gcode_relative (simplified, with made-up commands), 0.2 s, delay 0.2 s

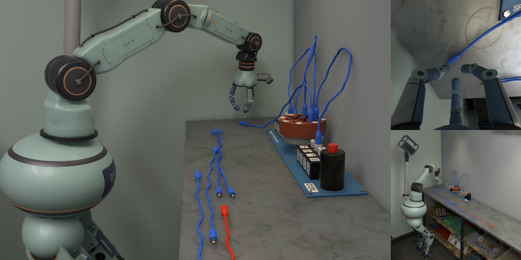R 512 391 74, -9 9 -99, -66 -75 -1, 25, tips 0 -21 146, 17 10 146, -18 10 146. Base. Camera 331 -1282 432, 0 97 -25, 100 -1 -5

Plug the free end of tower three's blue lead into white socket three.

G91 G1 X3.4 Y-3.3 Z-20.2 A-1.7 B-1.8 C-1.4 S25.4
